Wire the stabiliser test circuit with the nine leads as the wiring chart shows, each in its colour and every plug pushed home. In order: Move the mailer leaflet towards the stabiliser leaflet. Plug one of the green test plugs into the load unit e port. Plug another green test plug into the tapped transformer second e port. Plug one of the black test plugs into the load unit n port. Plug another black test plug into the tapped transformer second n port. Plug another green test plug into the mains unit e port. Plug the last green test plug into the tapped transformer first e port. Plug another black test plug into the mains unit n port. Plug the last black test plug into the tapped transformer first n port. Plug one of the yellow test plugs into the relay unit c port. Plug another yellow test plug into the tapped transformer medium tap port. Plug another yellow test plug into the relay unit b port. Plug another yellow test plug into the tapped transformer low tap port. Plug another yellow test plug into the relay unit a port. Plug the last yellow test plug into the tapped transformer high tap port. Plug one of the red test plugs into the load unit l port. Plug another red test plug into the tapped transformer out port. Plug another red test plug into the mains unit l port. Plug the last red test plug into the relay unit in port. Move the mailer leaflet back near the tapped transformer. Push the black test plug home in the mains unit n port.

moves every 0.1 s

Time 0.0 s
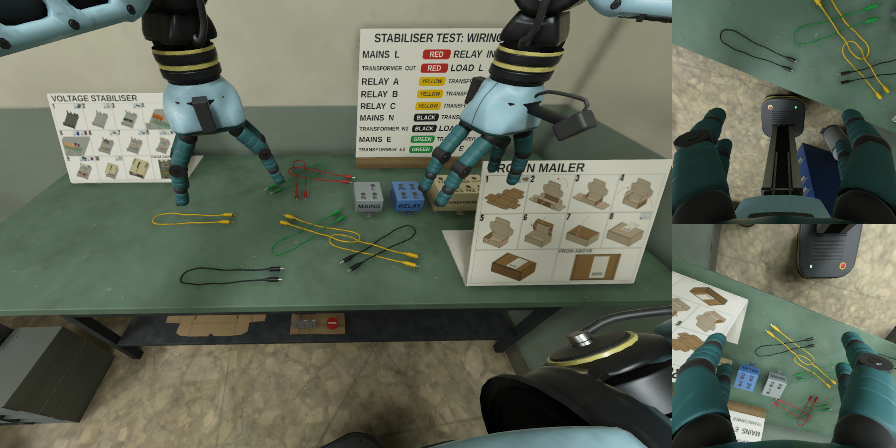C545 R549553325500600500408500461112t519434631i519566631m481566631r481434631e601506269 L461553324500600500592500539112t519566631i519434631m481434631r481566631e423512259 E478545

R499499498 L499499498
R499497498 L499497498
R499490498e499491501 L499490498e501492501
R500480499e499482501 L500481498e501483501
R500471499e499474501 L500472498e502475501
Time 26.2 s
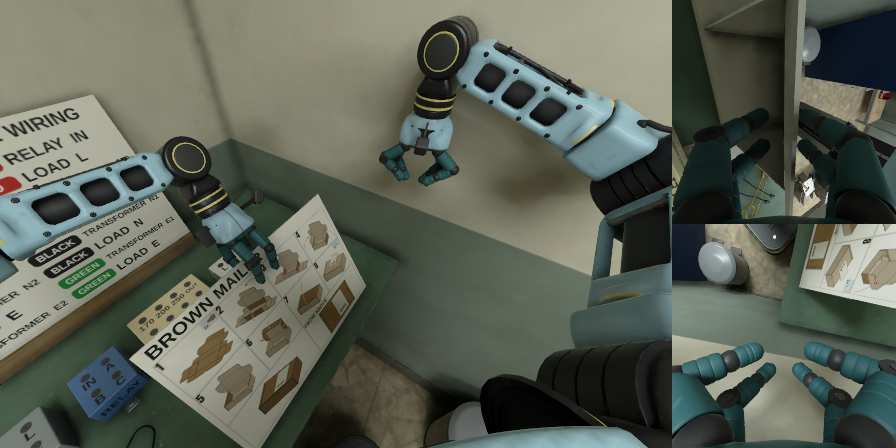C545 R538573352500600500406500534033t519476609i519524609m481517631r481483631e594543307 L463599317543586472572449453029t519522631i519477631m481477631r481523631e405545264 E478545

Lt500495500i500505500m500505500r500495500
Lt500495500i500505500m500505500r500495500
Lt500495500i500505500m500505500r500495500
Lt500495500i500505500m500505500r500495500
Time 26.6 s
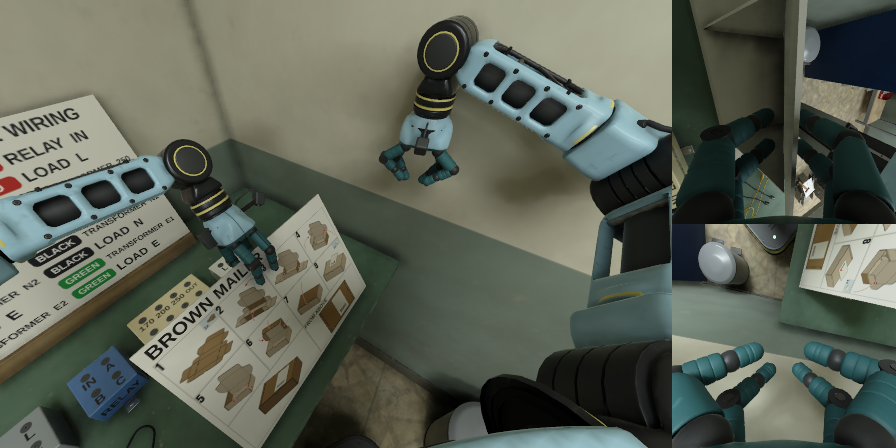C545 R538573352500600500406500534033t519476609i519524609m481517631r481483631e594543307 L464599317543586472572449453018t519516631i519483631m481482631r481517631e405545263 E478545

Lt500495500i500505500m500505500r500495500
Lt500495500i500505500m500505500r500495500
L499500498t500501500i500505500m500505500r500495500
Li500505500m500505500r500497500
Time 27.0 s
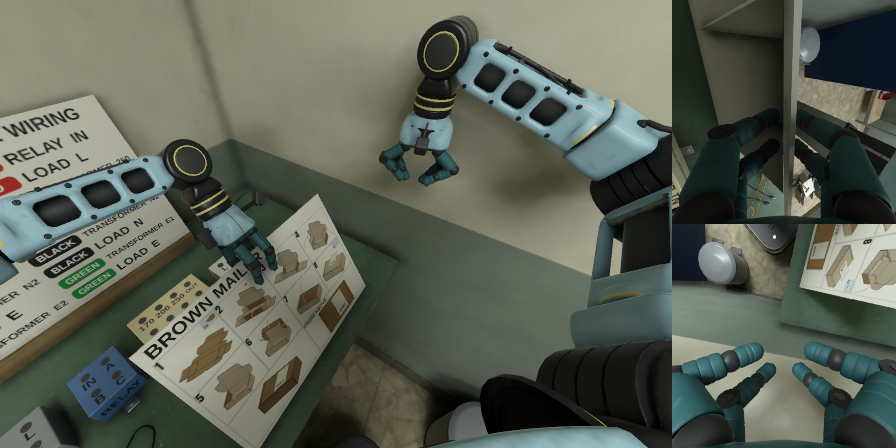C545 R538573352500600500406500534033t519476609i519524609m481517631r481483631e594543307 L464599317543586472572449453008t519513631i519489631m481489631r481513631e405545264 E478545

Lt500502500i500505500m500505500r500501500
Li500505500m500505500
Li500505500m500505500r500500499
Lt500493498i500509496m500509496r500488496
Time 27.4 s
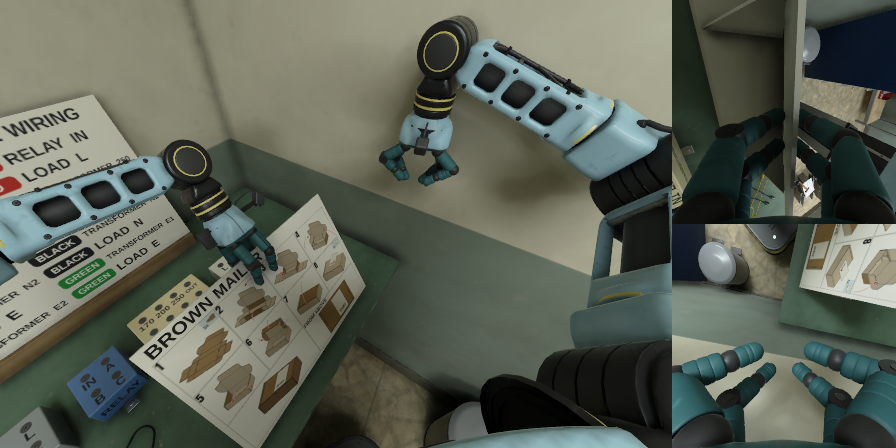C545 R538573352500600500406500534033t519476609i519524609m481517631r481483631e594543307 L464600316543586472572449453004t519515631i519494631m481494631r481514631e405545263 E478545

L500499498t500481491i500524484m500524484r500471484
L503497496501500502500t500472483i500535470m500535470r500459470
L507494493503500504500t500473482i500536466m500536467r500459467
L513490489505500506500t500475484i500536468r500460468
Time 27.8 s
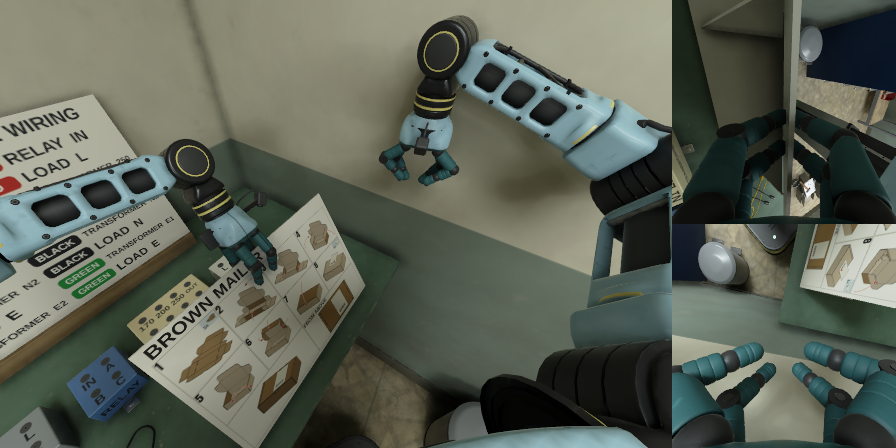C545 R538573352500600500406500534033t519476609i519524609m481517631r481483631e594543307 L465599315541587473573451453000t519509629i519497629m481497629r481509630e405544263 E478545

L518487486506500508500m500535468
L522485483507500510500
L525485482507500511500
L525486481508500512500
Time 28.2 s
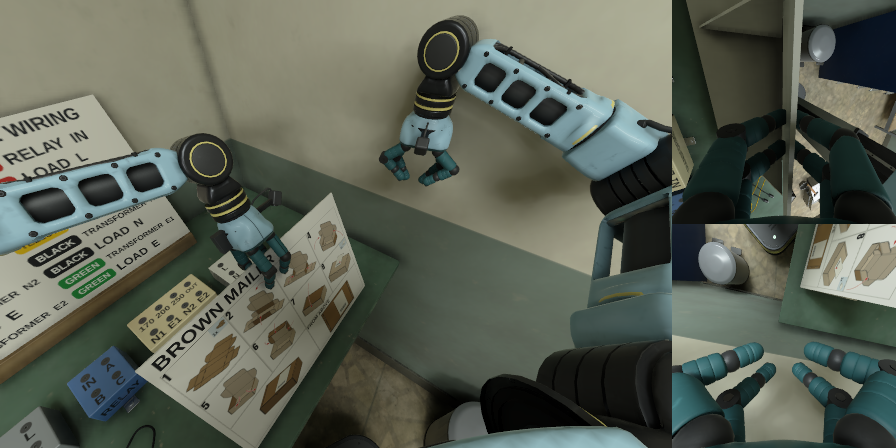C545 R538573352500600500406500534033t519476609i519524609m481517631r481483631e594543307 L472595311531593480578463450000t519509629i519497629m481497629r481509630e406538263 E478545

L525488481508500511500
L523489483507501510500
L519490485506501508500e514480501
L513484489504500506500
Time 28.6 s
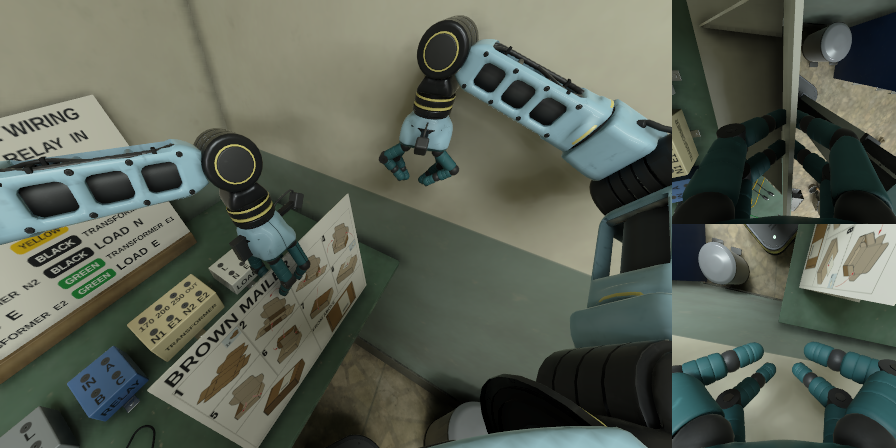C545 R537573352500600500406500534033t519476609i519524609m481517631r481483631e594543307 L479592307520597487581476447000t519509629i519497629m481497629r481509630e410532263 E478545

L505477492502500503500
L491475489501502501500
L477479483500504500500
L465486476500506500500
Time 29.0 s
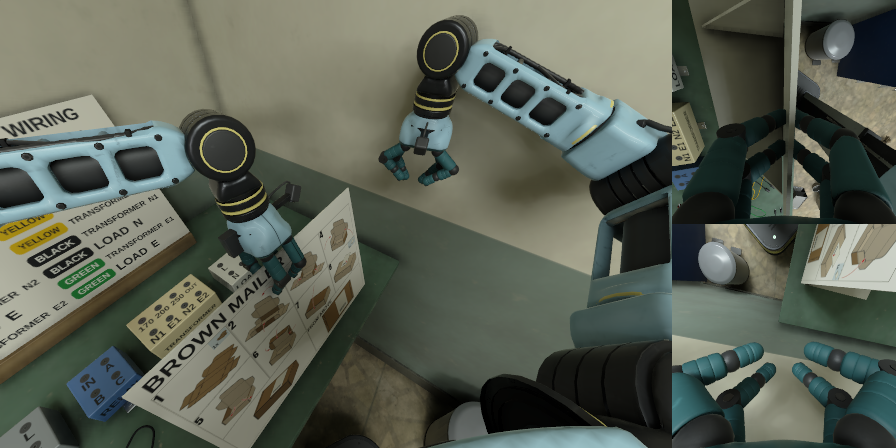C545 R537573352500600500406500534033t519476609i519524609m481517631r481483631e594543307 L476585303518598488581478445000t519509629i519497629m481497629r481509630e409527260 E478545

L457492470500508500500e465499472
L453497467500509500500e463501468
L451499466499509500500
L451499466499509500500
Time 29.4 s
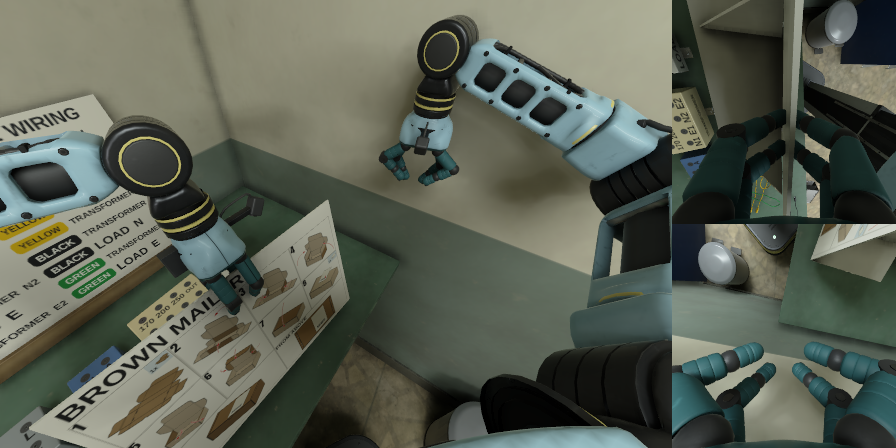C545 R538573352500600500406500534033t519476609i519524609m481517631r481483631e594543307 L464584295517598487576479439000t519509629i519497629m481497629r481509630e397527251 E478545

L452499466499509500500
L458499470499508500500
L465499475499506501500
L477499483499504501500
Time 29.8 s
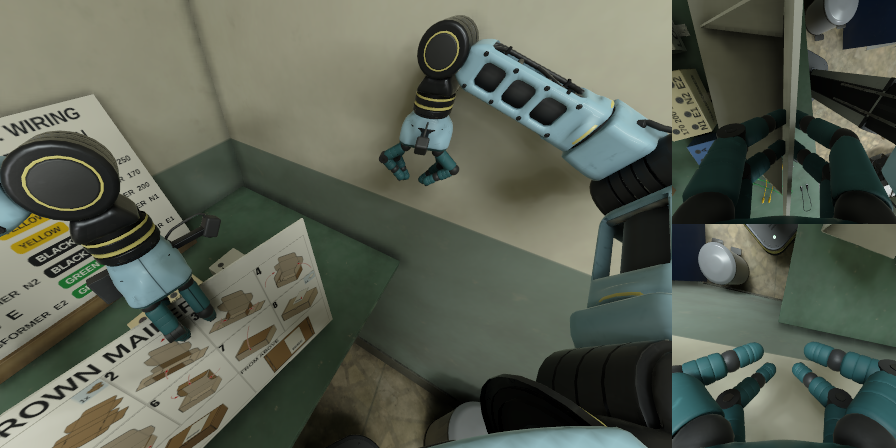C545 R538573352500600500406500534033t519476609i519524609m481517631r481483631e595543307 L449584285516598486570478432000t519509629i519497629m481497629r481509630e388530239 E478545

hold
hold
hold
hold
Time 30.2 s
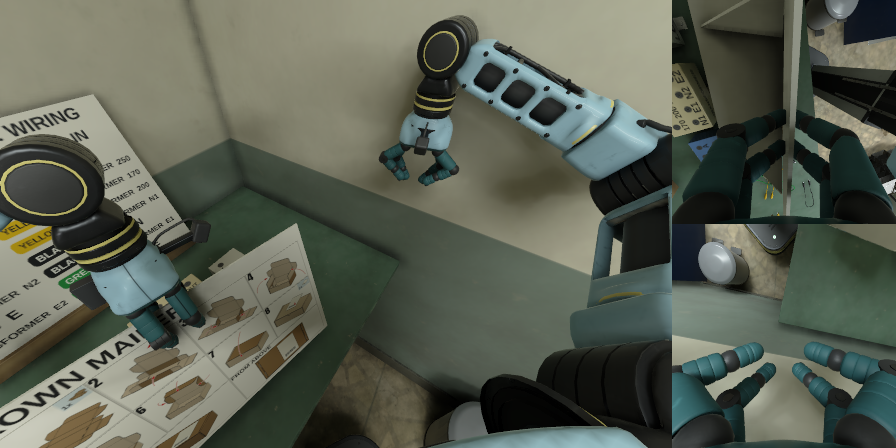C545 R538573352500600500406500534033t519476609i519524609m481517631r481483631e594543307 L447584283515598485569478431000t519509629i519497629m481497629r481509630e386531236 E478545

hold
hold
B499503502
B497510506
